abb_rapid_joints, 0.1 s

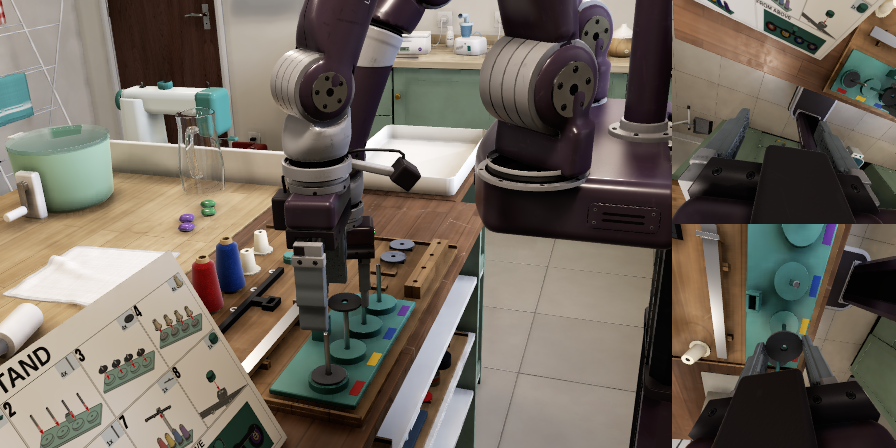R joints -50 48 29 79 0 25 119, 334 134 124, 0 -1 -100, -94 -35 1, 50. L joints 51 7 29 119 1 26 -41, 244 412 283, 0 -1 -100, 18 -98 1, 94. Torso joints 908. Base. Camera -40 1059 650, 35 -86 -38, -93 -36 -4
T_ROB_R: MoveAbsJ [-49.6,47.7,29.2,78.8,0.0,24.6,119.2], vmax, fine, tool0;
T_ROB_R: g_MoveTo 49.9;
T_ROB_L: MoveAbsJ [50.6,7.0,29.0,118.6,0.7,25.6,-40.9], vmax, fine, tool0;
T_ROB_L: g_MoveTo 94.0;
Set_torso [908.3];
Set_base [0.0,0.0,0.0];

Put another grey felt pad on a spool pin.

T_ROB_R: MoveAbsJ [-49.7,48.5,29.3,78.3,0.1,24.4,119.2], vmax, fine, tool0;
T_ROB_R: g_MoveTo 40.0;
T_ROB_L: MoveAbsJ [50.7,7.1,29.0,118.6,0.7,25.6,-40.9], vmax, fine, tool0;
Set_base [-0.1,0.0,0.0];
